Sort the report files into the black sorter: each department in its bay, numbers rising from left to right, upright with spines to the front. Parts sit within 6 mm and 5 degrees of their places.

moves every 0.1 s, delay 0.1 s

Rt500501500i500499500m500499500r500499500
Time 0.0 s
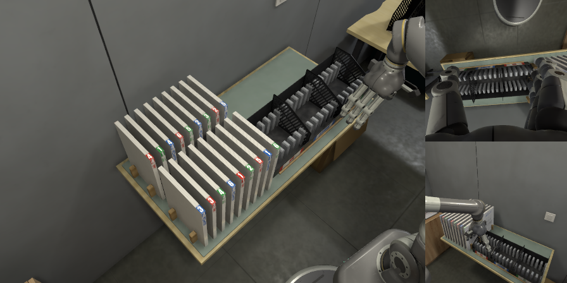C555 R625715432500600500416500446152t500408676i530590678m500590678r470590678e628634334

R500498500t500509500i500491500m500491500r500491500
R500495500t500512500i500488500m500488500r500488500
R500493500t500511499i500489499m500489499r500489499
R500493500t500508499i500490499m500490499r500490499
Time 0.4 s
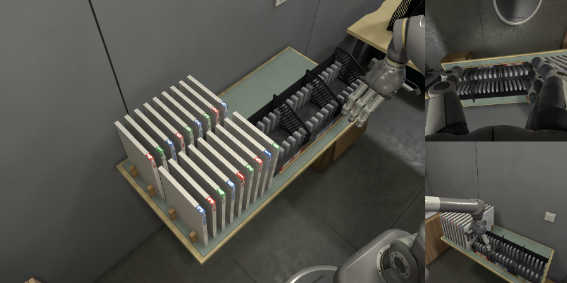C555 R625714432500600500416500446139t500417677i530580679m500580679r470580679e628634334

R500496500t500507500i500489500m500489500r500489500
R500498500t500507500i500488500m500488500r500488500
Rt500507500i500488500m500488500r500488500
Rt500507500i500488500m500488500r500488500
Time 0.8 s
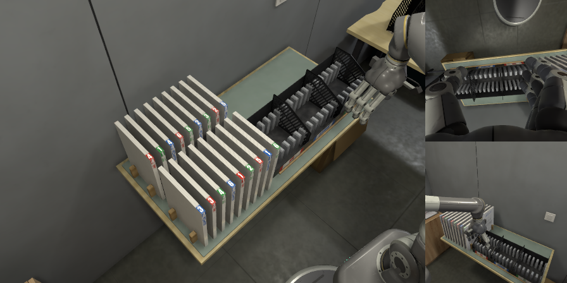C555 R625712432500600500416500446118t500425676i530567678m500567678r470567678e629634334

Rt500508499i500488500m500488500r500488500
Rt500508499i500488500m500488500r500488500
Rt500509499i500488500m500488500r500488500
Rt500510500i500488500m500488500r500488500
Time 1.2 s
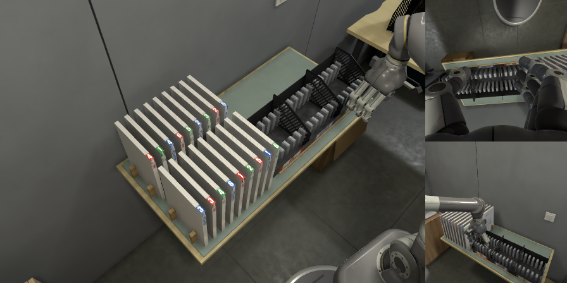C555 R625712432500600500416500446096t500434676i530553678m500553678r470553678e629634334

Rt500511500i500488500m500488500r500488500
R500497500t500511500i500488500m500488500r500488500e500497500
R500491500t500511500i500488500m500488500r500488500e500491500
R500485500t500512500i500488500m500488500r500488500e500484500
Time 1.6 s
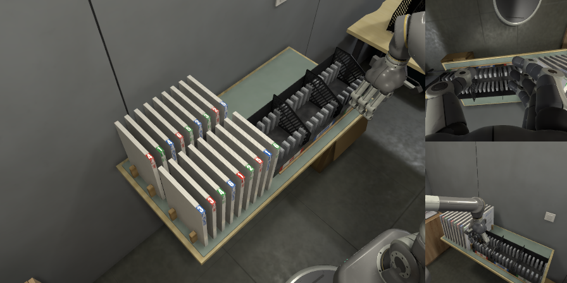C555 R625711432500600500416500446071t500445676i530539678m500539678r470539678e629634334

R500480500t500512500i500488500m500488500r500488500e500480500
R500475500t500512500i500488500m500488500r500488500e500479500
R500473500t500512500i500495500m500495500r500495500e500479499
R500477500t500512500i500495500m500495500r500495500e500479500
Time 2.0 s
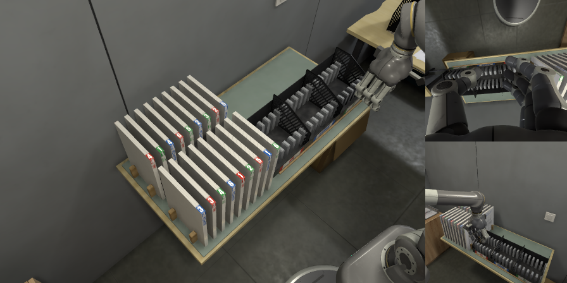C555 R625701432500600500416500446044t500458676i530525678m500525678r470525678e629626334

R500480500t500512500i500497500m500497500r500497500e500479500
R500481500t500512500e500479500
R500479500t500502500e500479500
R500479500t500506498i500495499m500495499r500495499e500479500
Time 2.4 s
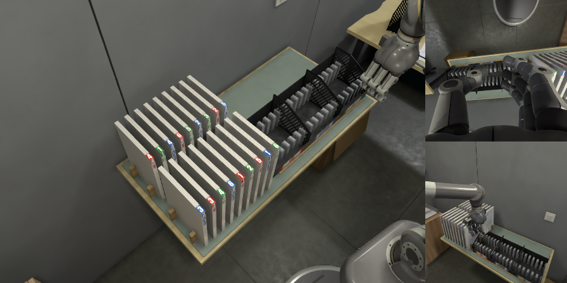C555 R625692432500600500416500446028t500471676i530522678m500522678r470522678e629617334

R500479500t500512496i500493498m500493498r500493498e500479500
R500479500t500505500i500501500m500501500r500501500e500479500
R500479500i500503501m500503501r500503501e500479500
R500479500t500499501i500502501m500502501r500502501e500479500
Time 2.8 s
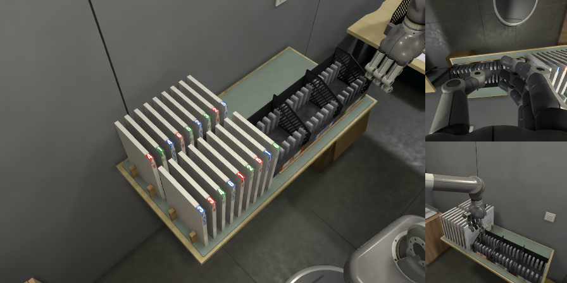C555 R625682432500600500416500446017t500478674i530518677m500518677r470518677e629607334

R500482500t500499501i500502500m500502500r500502500e500479500
R500487500i500501500m500501500r500501500e500480500
R500494500e500489500
hold
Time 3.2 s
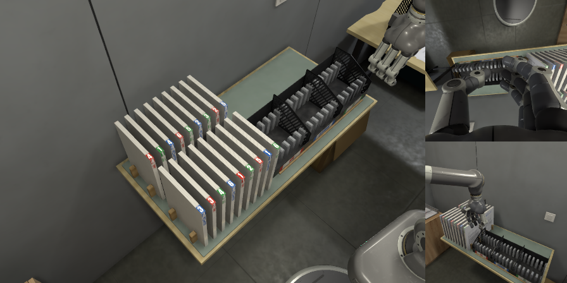C555 R625676432500600500416500446022t500476675i530521678m500521678r470521678e629598334

hold
hold
hold
hold
B500500493
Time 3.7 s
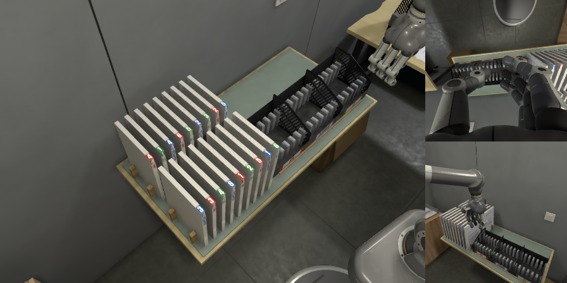C555 R625676432500600500416500446022t500476676i530521678m500521678r470521678e629598334

B500500478
R502499500 B500500460
B500500447
B500500442
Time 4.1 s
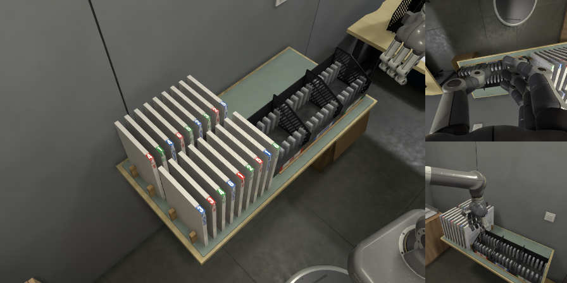C555 R636675433500600500412500453022t500476676i530521678m500521678r470521678e631598335

B500500446
B500500459
B500500476
B503500493
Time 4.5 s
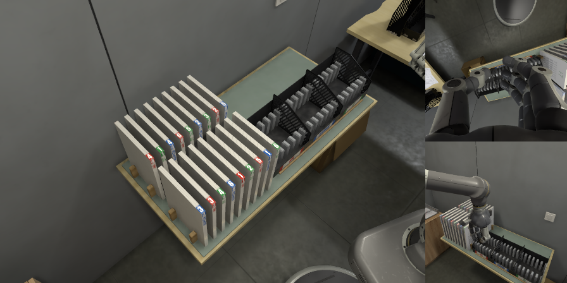C555 R656675432500600500406500466022t500476676i530521678m500521678r470521678e636598336

R498500500 B511500502
B522500505
B533500506
B543500508
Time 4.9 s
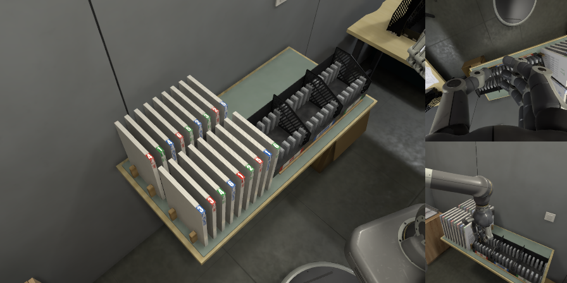C555 R653675438500600500406500466022t500476676i530521678m500521678r470521678e635598340

B552501510
B558501511
B562501510
B565501510
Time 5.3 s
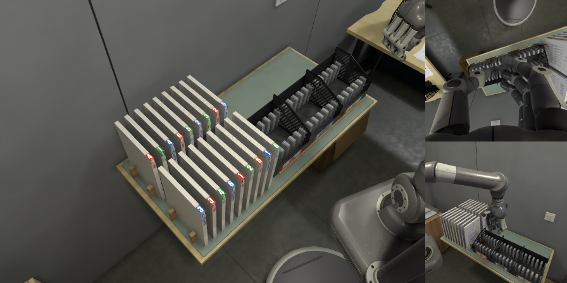C555 R640675461500600500407500463022t500476676i530521678m500521678r470521678e626598360

B565501510
B563500509
B558500509
B552501510
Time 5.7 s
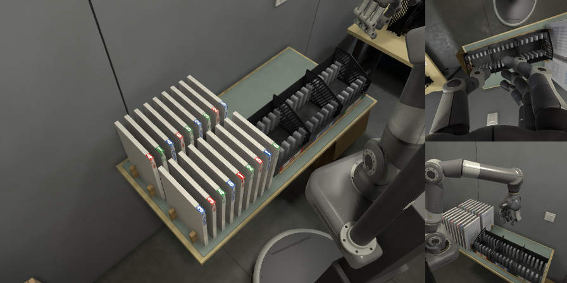C555 R626676487500600500408500461022t500476676i530521678m500521678r470521678e614598386

B543500509
B533500504
B523500504
B511500503
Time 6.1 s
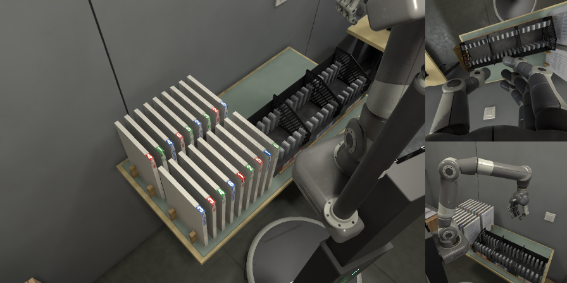C555 R616676503500600500409500458022t500476676i530521678m500521678r470521678e606598404

hold
hold
hold
hold
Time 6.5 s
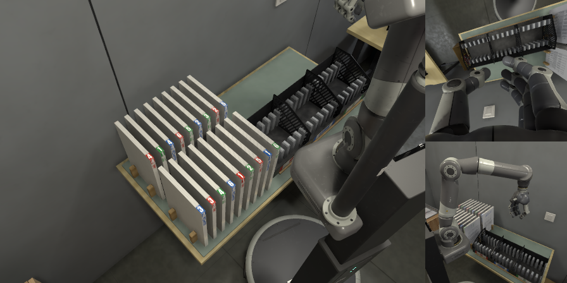C555 R615675504500600500409500458022t500476676i530521678m500521678r470521678e604598407

hold
hold
hold
hold
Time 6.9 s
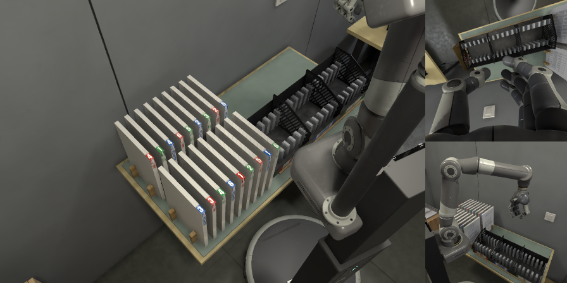C555 R615675504500600500409500458022t500476676i530521678m500521678r470521678e604598407

R498502500
R497503500
R495504499499500500500
R493507499498500499500
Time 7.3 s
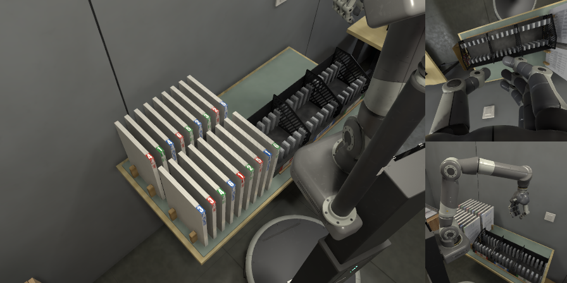C555 R614676504500600500409500458022t500476676i530521678m500521678r470521678e604598406

R491509499
R489510499498499499500
R487511498498499500500
R486513497498500500500e502501504
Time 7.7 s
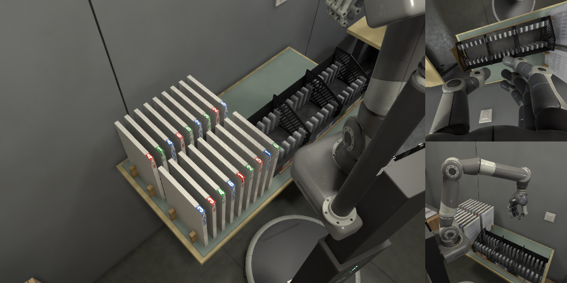C555 R610680504501600497410500457022t500476676i530521678m500521678r470521678e603598408

R484515497497499499500e503501504
R484516496497499499500e501501505
R481517495497499499500e500501505
R479518493497499499500e500501505
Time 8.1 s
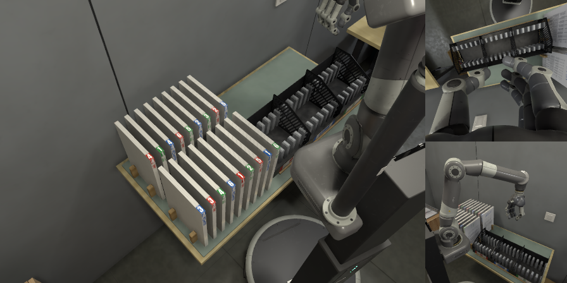C555 R603687502503600493410499457022t500476676i530521678m500521678r470521678e604598410

R478519492497499499500e500502506
R478519491497499499500e500502506
R477520490497499499500e500502506
R476520488497498499500e501502507
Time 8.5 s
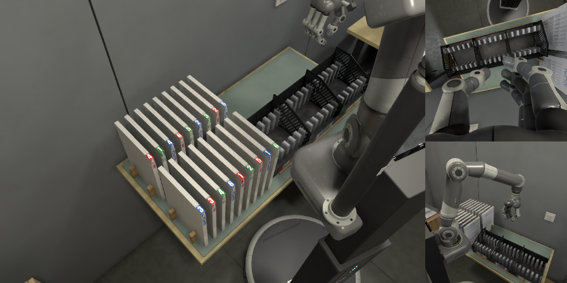C555 R593696498505599488411499455022t500476676i530521678m500521678r470521678e604599412

R475520486497498499500e502502507
R474520485497498499500e502502507
R474519483497498499500e502502507
R474519482498498499500e503502506
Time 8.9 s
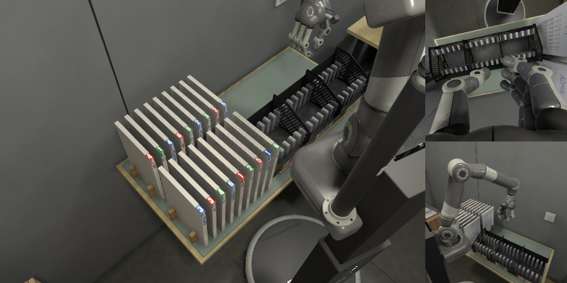C555 R582705492507598483412499453022t500476676i530521678m500521678r470521678e604600415

R474518481498498499500e503502506
R474516479498497500500e504502506
R474515478498497500500e505502505
R475514477498498500500e505502505
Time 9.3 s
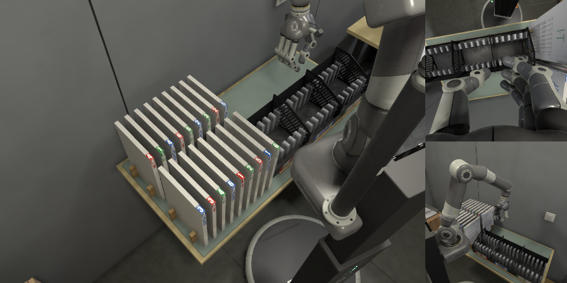C555 R570712483510598481414498449022t500476676i530521678m500521678r470521678e606601418

R476512476499497501500e506501505
R476510475499497501500e507501504
R477509474500497501500e507502504
R478507474500497501500e507502503
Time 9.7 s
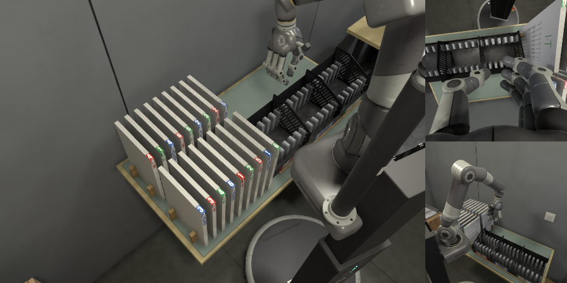C555 R560718472510597480416498446022t500476676i530521678m500521678r470521678e608602420

R479506474500497501500e507502503
R480505474501497502500e508502503
R481503475501498502500e509501502
R483501475501498502500e509501502
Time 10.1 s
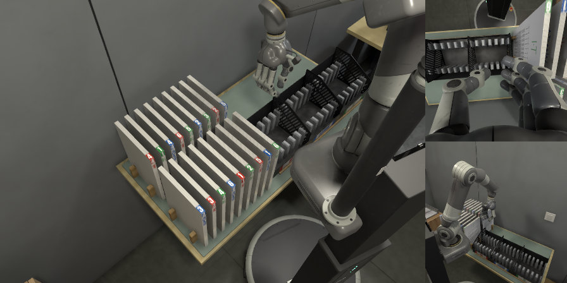C555 R550720461510598482419497442022t500476676i530521678m500521678r470521678e611602422

R484500475501497503500e510502502
R485499475501497503500e510501501
R487498476502498503500e509501501
R488498477502498503500e510502501
